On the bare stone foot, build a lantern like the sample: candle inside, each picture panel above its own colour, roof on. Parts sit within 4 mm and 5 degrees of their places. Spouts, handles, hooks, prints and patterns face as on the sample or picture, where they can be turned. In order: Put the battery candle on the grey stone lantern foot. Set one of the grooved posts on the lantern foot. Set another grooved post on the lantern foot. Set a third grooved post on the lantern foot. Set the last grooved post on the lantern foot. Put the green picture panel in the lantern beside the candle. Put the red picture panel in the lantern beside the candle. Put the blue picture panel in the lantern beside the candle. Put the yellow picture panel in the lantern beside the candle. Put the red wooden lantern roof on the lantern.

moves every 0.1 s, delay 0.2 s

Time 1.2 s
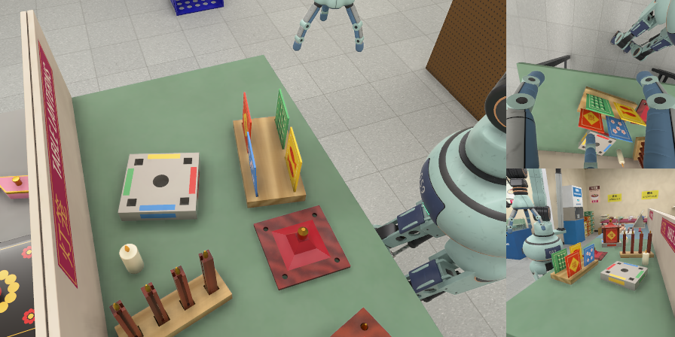C552 R546643464501600499498499400142t500418647i571541647m429541647e601540411

hold
R500501500
Re497495503
R500501500e495489505
Re494484507
Re493484508
R500500500e494486507
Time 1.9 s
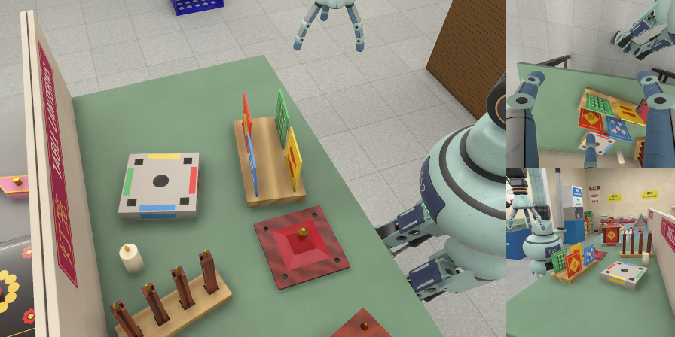C552 R546643464501600499498500400142t500418647i571541647m429541647e600538412

Re496490505
R501500500
hold
hold
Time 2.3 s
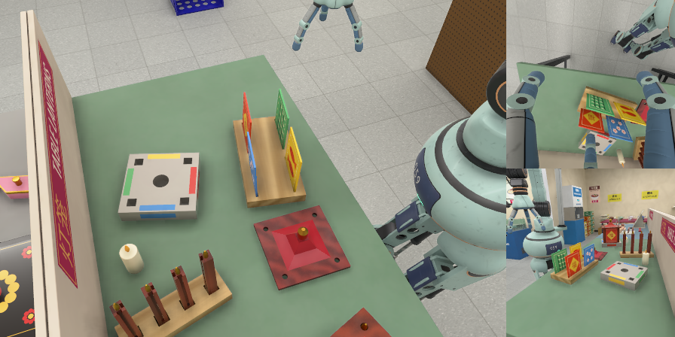C552 R546644464501600499498499400142t500418647i571541647m429541647e597532414

hold
hold
hold
B504499506
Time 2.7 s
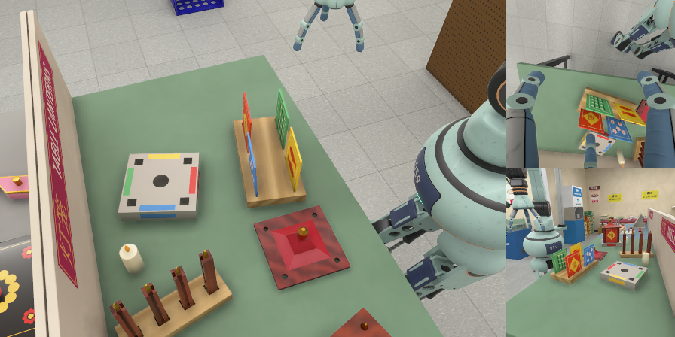C552 R546643464501600499498499400142t500418647i571541647m429541647e597532414

B511498519
B521496536
B530495551
B537494561
